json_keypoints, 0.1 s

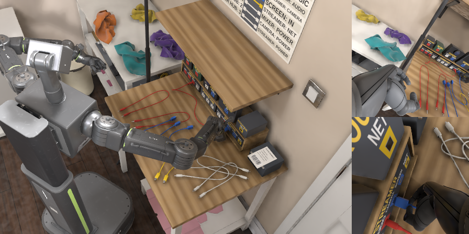R 552 -515 28, 77 32 -56, -33 -55 -77, 0, tips 14 31 89, 16 46 93, 5 37 53, -8 35 48, -18 34 44. L 429 125 188, -21 -86 -47, -92 1 40, 10, tips 15 -23 91, 15 -56 92, 6 -36 62, -8 -34 55, -18 -32 50. Base. Camera -452 -800 1395, 54 30 -78, 53 -85 4
{"right": {"points": [460.0, -552.9, 94.8, 555.4, -509.2, 35.6, 548.8, -520.2, 20.3], "thumb": [14.2, 31.0, 89.0], "index": [15.6, 46.0, 92.6], "middle": [5.5, 37.2, 53.3], "ring": [-8.1, 34.7, 48.1], "little": [-18.0, 34.2, 43.6]}, "left": {"points": [454.3, 227.6, 244.4, 414.6, 125.0, 194.1, 442.5, 124.8, 181.8], "thumb": [14.7, -23.1, 90.6], "index": [14.6, -55.8, 91.8], "middle": [5.6, -36.4, 62.4], "ring": [-8.5, -33.7, 55.1], "little": [-18.1, -32.5, 49.6]}, "base": [0.0, 0.0, 0.000]}

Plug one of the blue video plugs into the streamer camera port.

{"right": {"points": [463.6, -554.7, 96.4, 559.0, -511.0, 37.4, 552.5, -522.0, 22.0], "thumb": [16.4, 40.2, 84.5], "index": [18.1, 33.3, 84.1], "middle": [5.5, 37.6, 52.9], "ring": [-8.2, 35.1, 47.6], "little": [-17.9, 34.6, 43.1]}, "left": {"points": [454.7, 227.4, 244.1, 415.1, 124.7, 193.9, 442.9, 124.5, 181.7], "thumb": [15.4, -22.7, 90.8], "middle": [5.6, -36.5, 61.8], "ring": [-8.5, -33.8, 55.2], "little": [-17.8, -32.5, 49.6]}, "base": [0.1, -0.1, 0.000]}
